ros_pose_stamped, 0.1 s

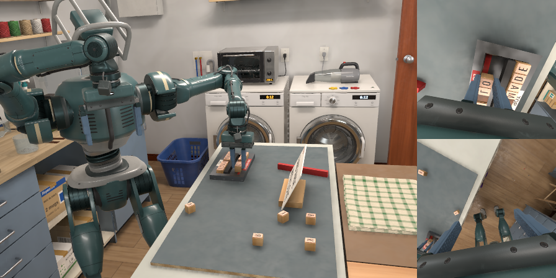R 478 -44 1175, 0 0 -100, 0 -100 0, 110. L 248 419 903, -1 -1 -100, -67 -74 1, 25. Base. Camera 1383 -195 1456, -86 38 -33, 42 90 -7
right_pose: {position: {x: 0.4785, y: -0.0440, z: 1.1745}, orientation: {x: -1.000, y: 0.000, z: 0.000, w: 0.000}}
right_gripper: {position: 0.1100}
left_pose: {position: {x: 0.2482, y: 0.4194, z: 0.9029}, orientation: {x: 0.934, y: -0.358, z: -0.004, w: 0.005}}
left_gripper: {position: 0.0255}
base: {forward: 0.0000, left: 0.0000, turn_left: 0.000}

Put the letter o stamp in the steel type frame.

right_pose: {position: {x: 0.4785, y: -0.0439, z: 1.1744}, orientation: {x: -1.000, y: 0.000, z: 0.000, w: 0.000}}
left_pose: {position: {x: 0.2483, y: 0.4192, z: 0.9030}, orientation: {x: 0.934, y: -0.357, z: -0.004, w: 0.004}}
left_gripper: {position: 0.0400}
